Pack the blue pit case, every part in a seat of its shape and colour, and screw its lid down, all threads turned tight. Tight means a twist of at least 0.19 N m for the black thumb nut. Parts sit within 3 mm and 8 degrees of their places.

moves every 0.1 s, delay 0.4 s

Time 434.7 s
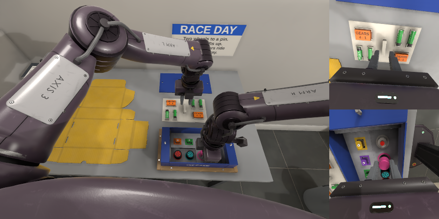C557 R539652295500600500498500400027e603548290 L524649353500600500600500499026e469547314 E507557

L498504499
L498501499
hold
hold
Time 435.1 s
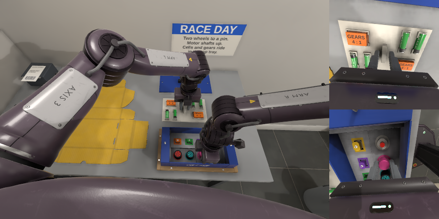C557 R541655293500600500498500400027e604550288 L527659351500600500600500498026e473555312 E507557

hold
hold
hold
R499500499
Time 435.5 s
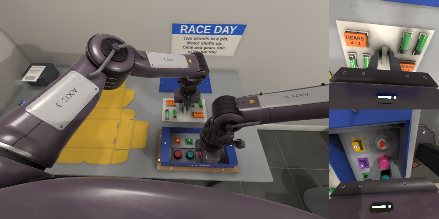C557 R541656293500600500498500400027e605550288 L527660351500600500600500498026e473556312 E507557

hold
hold
R499499499
hold
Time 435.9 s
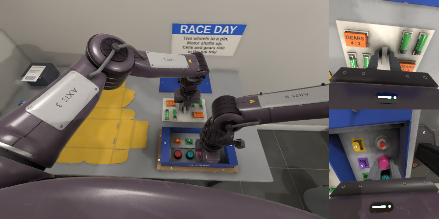C557 R541656293500600500498500400027e605550288 L527660351500600500600500498026e472556312 E507557

hold
hold
hold
hold
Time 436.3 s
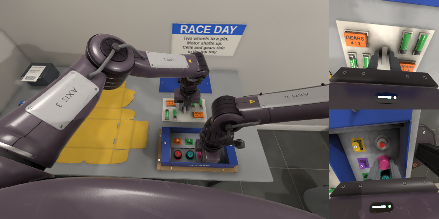C557 R541656293500600500498500400027e605550288 L527660351500600500600500498026e472556312 E507557

hold
hold
hold
hold
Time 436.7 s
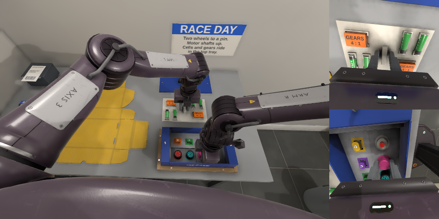C557 R541656293500600500498500400027e605550288 L527660351500600500600500498026e472556312 E507557

hold
hold
hold
hold
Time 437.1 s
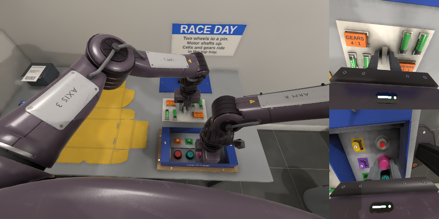C557 R541656293500600500498500400027e605550288 L527660351500600500600500498026e473556312 E507557

hold
hold
hold
hold
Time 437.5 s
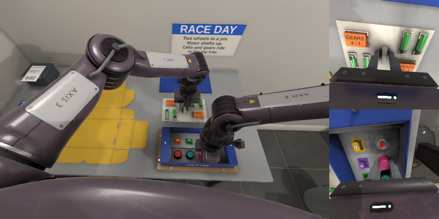C557 R541656293500600500498500400027e605550288 L527660351500600500600500498026e473556312 E507557

hold
hold
hold
hold
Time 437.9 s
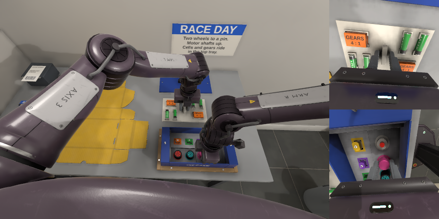C557 R541656293500600500498500400027e605550288 L527660351500600500600500498026e473556312 E507557

hold
hold
hold
hold
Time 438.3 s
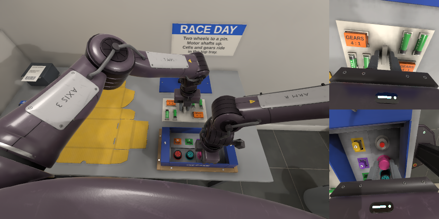C557 R541656293500600500498500400027e605550288 L527660351500600500600500498026e473556312 E507557

hold
hold
hold
hold
